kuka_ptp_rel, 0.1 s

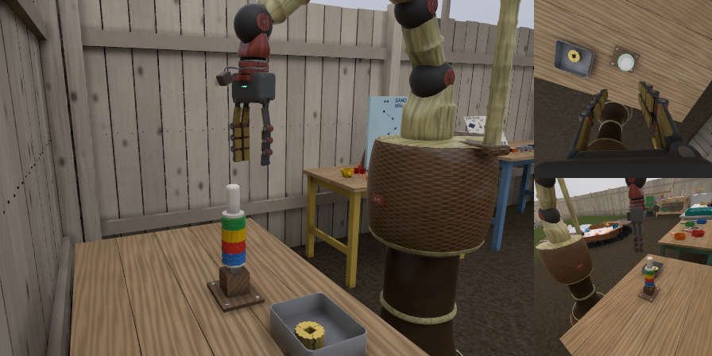R joints -14 29 18 80 0 52 167, 676 167 332, 1 0 -100, 46 -89 0, 63. Torso joints 320. Camera 937 979 474, -33 -92 -22, -94 34 0

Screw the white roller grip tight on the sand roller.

PTP_REL {A1 0.01, A2 -1.40, A3 0.44, A4 1.56, A5 0.00, A6 -0.56, A7 -0.01}
GRIP(90.5)
